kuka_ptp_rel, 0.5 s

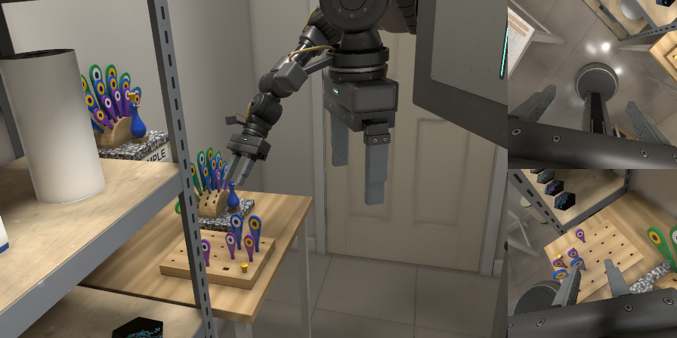R joints 63 79 -102 103 -13 3 -111, 480 -438 204, 52 44 -73, 62 -78 -2, 39. L joints 120 21 -100 138 -70 19 -153, 361 139 440, 0 0 -100, 0 -100 0, 110. Torso joints 906. Base. Camera 540 623 663, -10 -92 -38, -99 14 -8

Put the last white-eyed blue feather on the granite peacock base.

R: PTP_REL {A1 -2.02, A2 -9.91, A3 -0.40, A4 -9.54, A5 -2.40, A6 11.90, A7 -14.76}
L: PTP_REL {A1 0.03, A2 -0.15, A3 0.08, A4 0.27, A5 0.07, A6 -0.09, A7 0.43}
